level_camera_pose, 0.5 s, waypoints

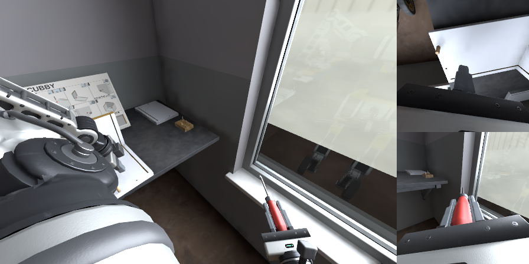R 222 459 256, -1 -3 100, 95 -30 0, 27. L -272 429 379, 8 96 27, -42 -21 88, 0. Base. Head 49 36. Camera 1298, 0 58 81, 100 0 0
R556615314499497600595470500027 L432607345508596527458479588000 B500500500 E500500

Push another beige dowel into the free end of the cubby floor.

R556615314498498600595470501017 L432604331500600500448500585000
